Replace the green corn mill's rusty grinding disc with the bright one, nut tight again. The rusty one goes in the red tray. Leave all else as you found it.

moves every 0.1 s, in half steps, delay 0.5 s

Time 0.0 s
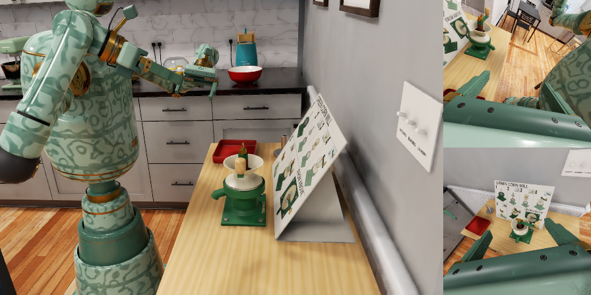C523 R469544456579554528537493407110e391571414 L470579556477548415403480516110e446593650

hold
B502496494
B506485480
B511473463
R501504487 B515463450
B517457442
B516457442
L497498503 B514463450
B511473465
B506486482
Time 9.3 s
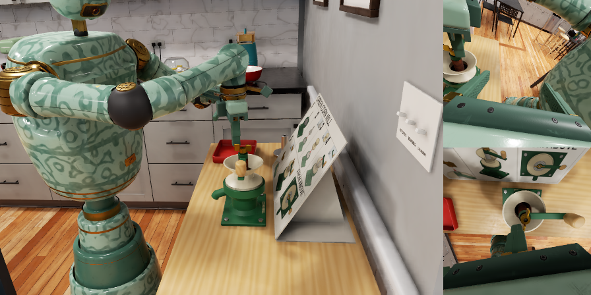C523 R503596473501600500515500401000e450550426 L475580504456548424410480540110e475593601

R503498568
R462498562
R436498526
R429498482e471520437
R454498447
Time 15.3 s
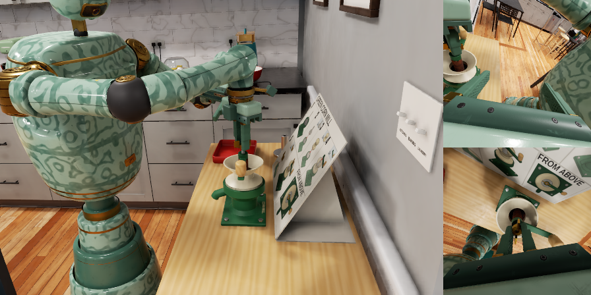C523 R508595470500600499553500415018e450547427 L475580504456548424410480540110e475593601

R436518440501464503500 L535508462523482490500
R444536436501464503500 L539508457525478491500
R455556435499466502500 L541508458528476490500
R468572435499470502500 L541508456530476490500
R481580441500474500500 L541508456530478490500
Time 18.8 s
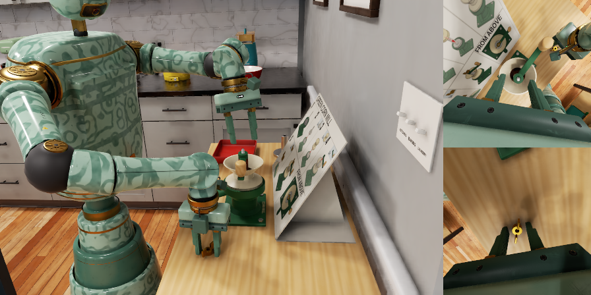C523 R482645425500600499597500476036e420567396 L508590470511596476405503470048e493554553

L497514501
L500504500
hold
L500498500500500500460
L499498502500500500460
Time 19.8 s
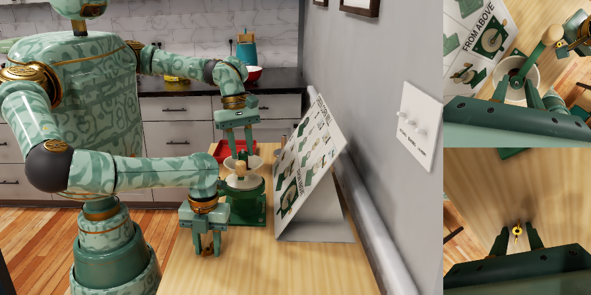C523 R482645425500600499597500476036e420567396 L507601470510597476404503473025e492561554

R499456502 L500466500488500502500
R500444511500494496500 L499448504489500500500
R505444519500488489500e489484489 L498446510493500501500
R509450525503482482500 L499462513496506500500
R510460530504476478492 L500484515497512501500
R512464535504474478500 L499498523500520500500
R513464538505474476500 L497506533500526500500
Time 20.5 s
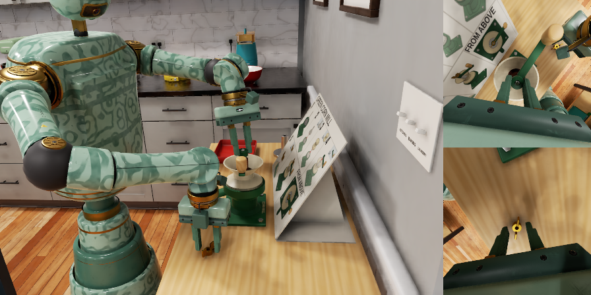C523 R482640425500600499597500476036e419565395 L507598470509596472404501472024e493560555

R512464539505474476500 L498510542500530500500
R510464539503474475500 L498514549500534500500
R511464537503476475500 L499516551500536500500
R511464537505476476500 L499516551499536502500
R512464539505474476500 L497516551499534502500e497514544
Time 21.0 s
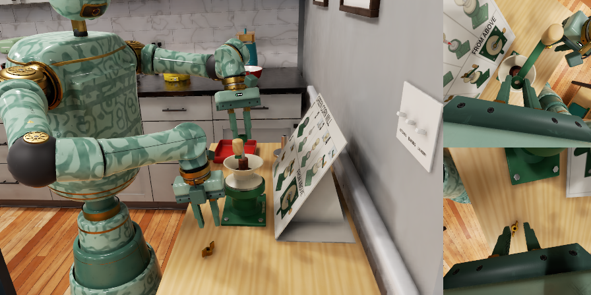C523 R485627432516599503599484494028e416562392 L507590473506595468402500481024e495557560

R512464539505474476500 L498518549500534500500
R510462539505474476500 L499520545500536500500
R510464540505474476500 L498524542500536500500
R509466538504476478500 L498524538500534500500
R510468534504476478500 L498530536500534500500
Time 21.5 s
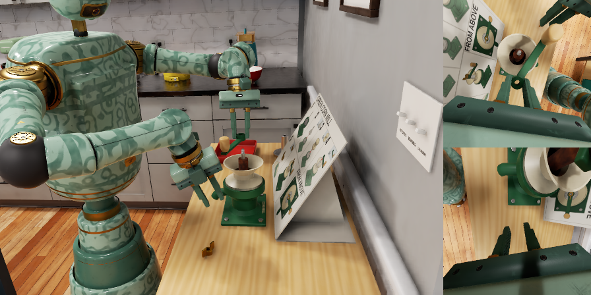C523 R488618443536592514591462516028e412561390 L507594486496595468401501514024e495559573

R510478530504478480500 L500550539502526501500
R510488523504484484500 L499572540502514501500
R512496524503488488500 L500590532499508502500
R516502524501492492500 L500596522499508502500
R522514522 L498594514500506500500
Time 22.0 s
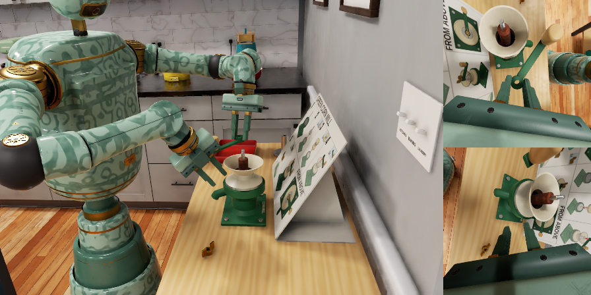C523 R491608454550582528574442534028e410561389 L506600498486595471411501546024e494561583

R522524520 L497584507499504497500
R521526517 L498570506500504500500
R516522513500500500472 L499556504e488534493
R510512506 L499544502e489528496
L500534500
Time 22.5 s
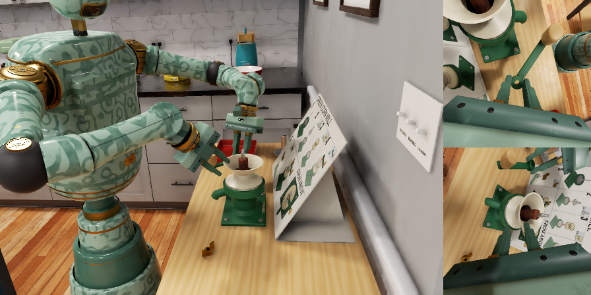C523 R495605461556573538560432542028e411564390 L506621507480594474419500559024e491570589

R498506499 L498518499
L500506500498500499520
hold
L500502500500500500500
hold
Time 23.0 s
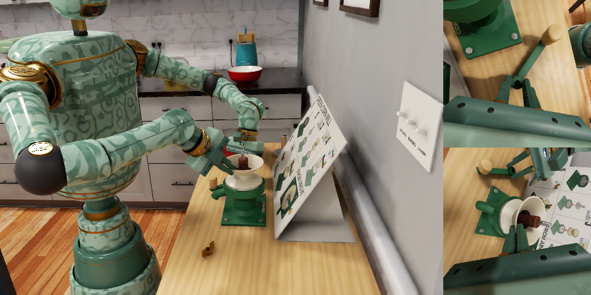C523 R500610465556573539560432542004e416567394 L506639508480595474421500561024e488579588

hold
L498500499
hold
hold
R498482499
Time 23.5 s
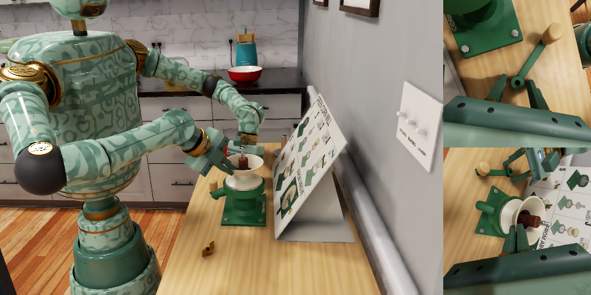C523 R500610465556573539560432542004e416567394 L506642508480595474421500561044e488580588

R498456499
R500424500499500497500
R497410501
R496400500
R495402496 L500496500
R490420483501504498500 L498480499
R483440463501512498500 L500458496500498500500
R471464439501520498500 L499440487500490500500
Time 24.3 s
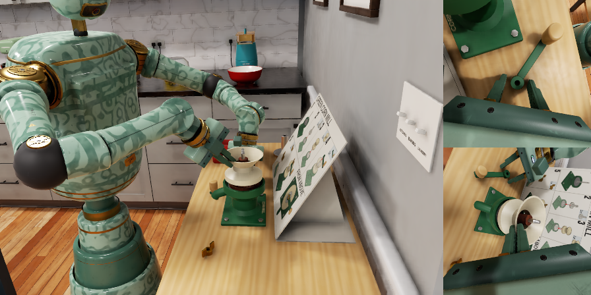C523 R500602465556574538560432542004e417563393 L506642508480595474421500561044e488580588

R459482419500528500500 L499434476500482500500
R456492407500530500500 L498438462500474500500
R456494407501530498500 L498444456500468500509
R458494412500528500500 L500448452500464500500
R461496424500526500500 L500448451500464500500
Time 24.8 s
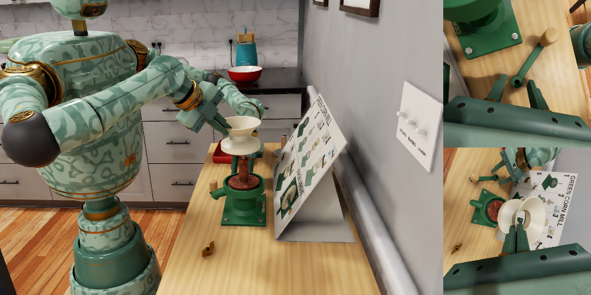C523 R498579460558573535562432540004e415552390 L506638508480594474421500561044e488578588

R473498444500520500500 L498448452500466500500
R483498463500512500500 L500448452500464500500
R490496481 L500448452500464500500
L500448452500466500500
L500448452500464500500e503482449
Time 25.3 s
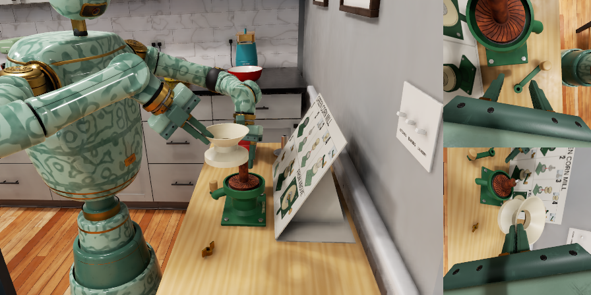C523 R487576437565573519570432522004e394549383 L506621498488595470408500539053e491573584

R500498500501500498500 L500450452500464500500
L500456457500466500500
L499462461501468498500
L499476470501474498500
L500492478500482500500
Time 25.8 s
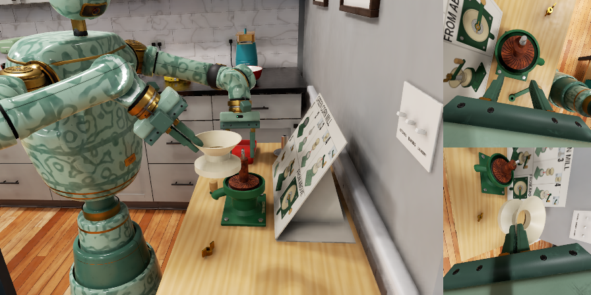C523 R483576427567574512572432515004e386549382 L506608485498595468400500506053e494567573

L501512481
L502532479500498500500
L502546484
L502552490
L501546496e497516501
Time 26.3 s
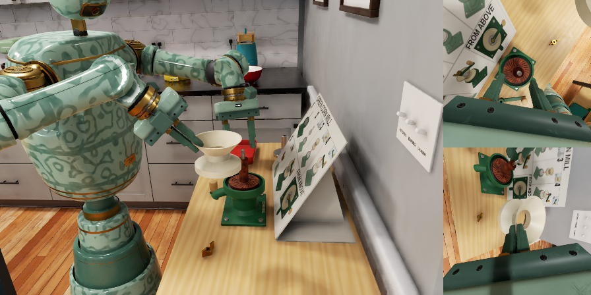C523 R483576427567573513572432515004e386549382 L506597473508595470403500475053e494562560

L498534499
L500516500
L500504500
R497498501
L499498502498500499460
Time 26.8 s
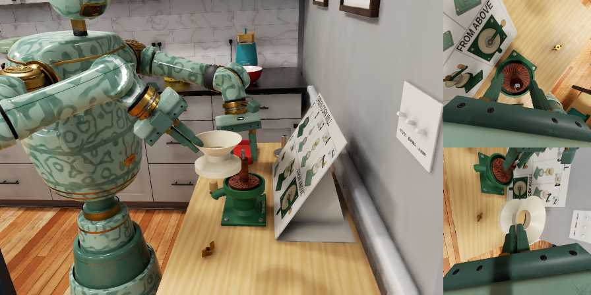C523 R483576427567573513572432515004e386549382 L507606469508595470404500472053e492566556

L499498502498500499460
L499500502500500500460
L497500501500500500490
L497500501500500500490
L497500501500500500490
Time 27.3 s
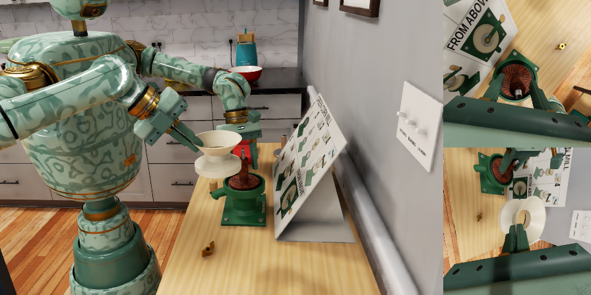C523 R483576427567573513572432515004e386549382 L507611468508595470404500472053e491568556

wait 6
R499496504
hold
hold
hold
L500478500
L500452500
L500422500
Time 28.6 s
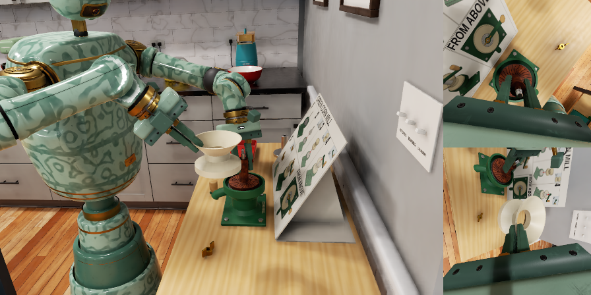C523 R483576428567573513572432515004e386549382 L508611468509595469404500472024e491568556

L500406500498498499500
R497498501 L499396502
L499400504
L498418514
L500446532500496500500
L501480556500490500500
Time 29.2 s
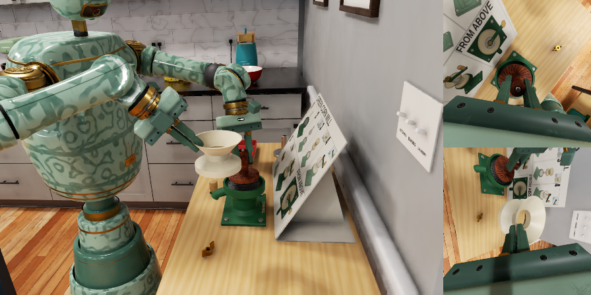C523 R483576428567573513572432515004e386549382 L508603468508595470404499472024e493563556

L499508577498486499500e510526571
L498526592500484500500e506538587
L497532600499482502500e501532593
L498534603499482502500
L498534603502482501500
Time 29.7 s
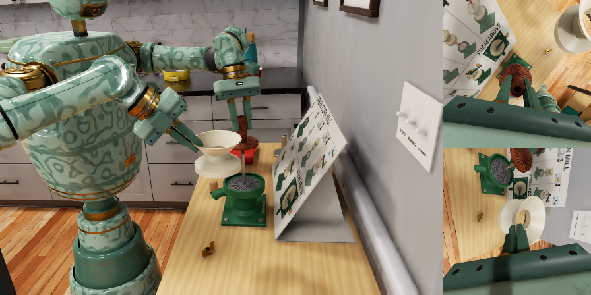C523 R483576428567573513572432515004e386549382 L508581472509595470405499470024e495549558

L498532603502482501500
L496532602500482500500
L498534603500482500500
L498534603502482501500
L498532603502482501500
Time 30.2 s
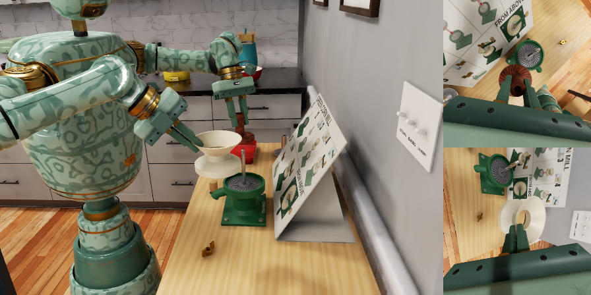C523 R483576428567573513572432515004e386549382 L507588496514595470410499456024e495557582

L498532603500482500500
L498532603500482500500
L497532604502484501500
L498532603502484501500
L497534600502482501500
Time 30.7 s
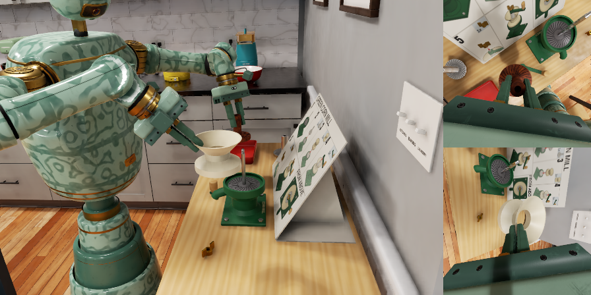C523 R483576428567573513572432515004e386549382 L507598523518595474419499441024e487563608

L497538587502484501500
L496546569500488500500
L497542540500492500500
L498534516
L499516504
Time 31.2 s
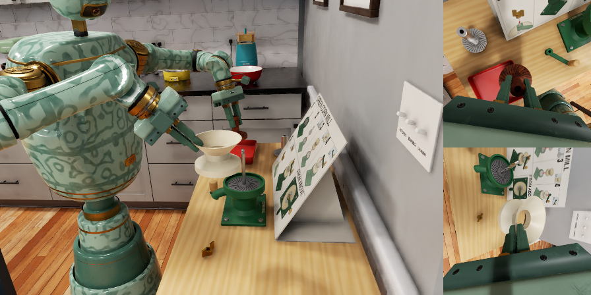C523 R483576428567573513572432515004e386549382 L506608551522595477430499429024e469561632

hold
hold
hold
L497496501
hold
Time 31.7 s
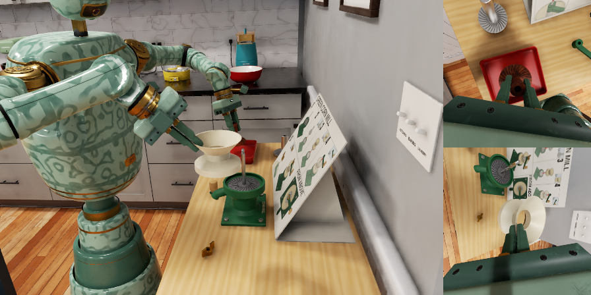C523 R483576428567573513572432515004e386549382 L506620566524595479437499422024e458558640

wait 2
L498508499
L498522499
L497530501
L497532501
L497528501
L498518499
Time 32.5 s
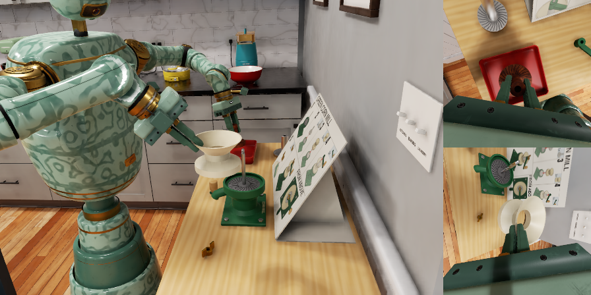C523 R483576428567573513572432515004e386549382 L506621566524595480437499422024e458558641

L498508499
L500502500500500500526
hold
L497500501
hold
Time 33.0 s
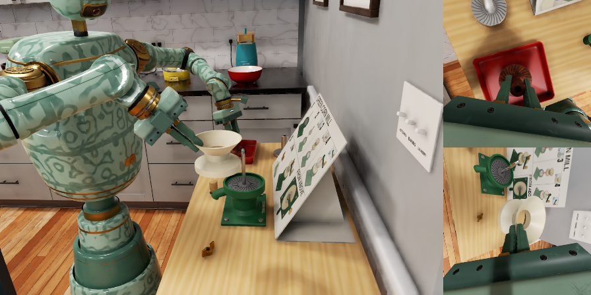C523 R483576428567573513572432515004e386549382 L506630566524595479437499422024e459561640

hold
hold
L500478500
L503456499
L512444498
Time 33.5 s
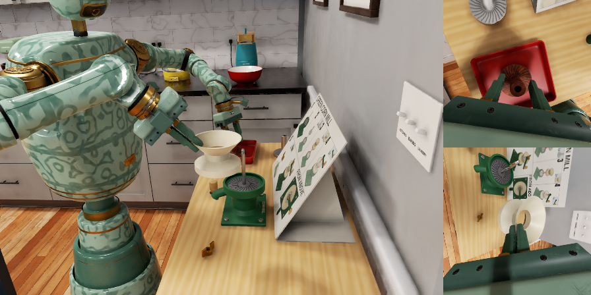C523 R483576428567573513572432515004e386549382 L506631566524595480437499422050e459562639

L527444496
L554458494499502497500
L577476490499502497506
L593486488499500497500
L600488486499500497500
L602490487499502497500
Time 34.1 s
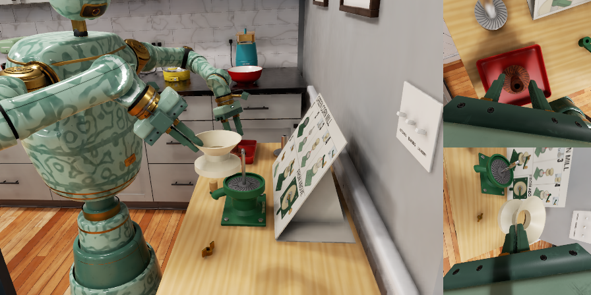C523 R483576428567573513572432515004e386549382 L507623566524595480437499422050e459559640

L600490488500502496500
L592492490
L577498492500500496500
L553510496
L529518499
